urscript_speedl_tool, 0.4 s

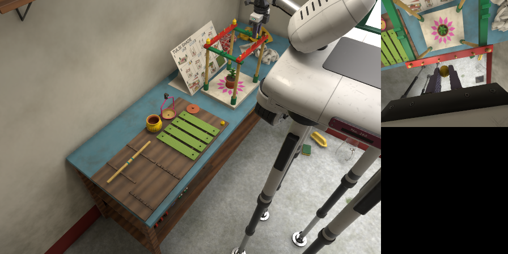R 320 764 1249, 0 100 0, 62 0 79, 21. Base. Camera 1189, -1 76 65, 100 1 0

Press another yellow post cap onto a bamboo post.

speedl(in_tool([0.011, 0.244, 0.027, 0.01, -0.01, 0.03]), a=5)
rq_move(255)
set_base([0.000, 0.000, 0.000])
